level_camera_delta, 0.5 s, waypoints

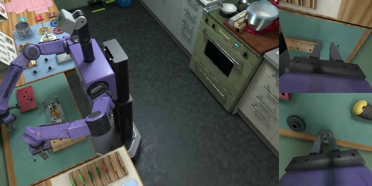R -780 1250 701, -9 99 -11, 79 0 -62, 23. L -483 1169 494, 0 100 0, -90 0 -44, 30. Base. Camera 1309, 1 79 61, 100 -1 0

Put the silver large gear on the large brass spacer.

R630446560500432499477 L500500500500500500500 B500500500
